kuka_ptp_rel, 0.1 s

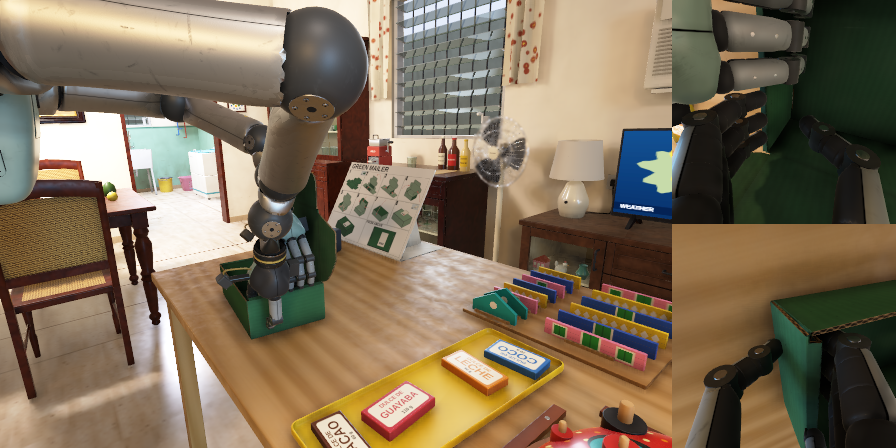R joints 84 37 -117 110 -44 -12 75, 440 -84 36, 5 30 -95, 13 94 31, 5, tips 0 -10 144, 23 13 146, 0 13 146, -23 13 147. L joints 86 15 -110 87 -48 6 64, 518 -65 91, -3 -38 -92, 15 91 -38, 31, tips 0 25 145, 23 -25 147, 0 -24 147, -23 -24 147. Torso joints 777. Base. Camera 151 -751 411, 55 80 -25, 82 -58 -4

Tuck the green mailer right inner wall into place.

R: PTP_REL {A1 -0.06, A2 -0.04, A3 -0.01, A4 -0.09, A5 0.04, A6 0.00, A7 -0.05}
R: GRIP(0.0)
L: PTP_REL {A1 -0.14, A2 0.22, A3 -0.02, A4 0.02, A5 0.25, A6 0.01, A7 -0.18}
L: GRIP(16.5)
L: SET_ring({ring_x 0.0, ring_y 0.5, ring_z -1.1})
